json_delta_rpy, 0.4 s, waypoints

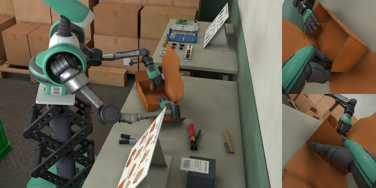R 541 -114 4, 9 43 -90, -12 90 42, 75, tips 82 56 96, 26 138 102, 5 153 102, -18 145 97, -44 121 87. L 549 149 40, 33 1 -95, -5 100 -1, 0, tips 15 -41 123, 21 -53 125, 2 -51 124, -12 -50 121, -27 -49 109. Base. Camera 157 -1586 993, 15 86 -49, 99 -16 2

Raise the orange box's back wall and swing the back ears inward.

{"right": {"position": {"x": 2.9, "y": -0.6, "z": -11.4}, "rotation": {"roll": -0.3, "pitch": -2.2, "yaw": -0.5}, "grip": 0.77, "thumb": {"thumb_x": -0.5, "thumb_y": 0.4, "thumb_z": 0.2}, "index": {"index_x": 0.1, "index_y": -0.2, "index_z": 0.2}, "middle": {"middle_x": 0.1, "middle_y": 0.0, "middle_z": -0.1}, "ring": {"ring_x": 0.4, "ring_y": -0.6, "ring_z": 0.5}, "little": {"little_x": 0.3, "little_y": -3.2, "little_z": 3.9}}, "left": {"position": {"x": 1.7, "y": 1.0, "z": -2.2}, "rotation": {"roll": -0.2, "pitch": 0.3, "yaw": -0.1}, "thumb": {"thumb_x": 0.1, "thumb_y": 1.1, "thumb_z": 0.0}, "index": {"index_x": -0.7, "index_y": 0.0, "index_z": 0.0}, "middle": {"middle_x": -0.8, "middle_y": -0.1, "middle_z": 0.0}, "ring": {"ring_x": -0.1, "ring_y": -1.1, "ring_z": 0.1}, "little": {"little_x": 0.0, "little_y": -1.0, "little_z": 0.0}}, "base": {"forward": 0.1, "left": 0.1, "turn_left": 0.0}}
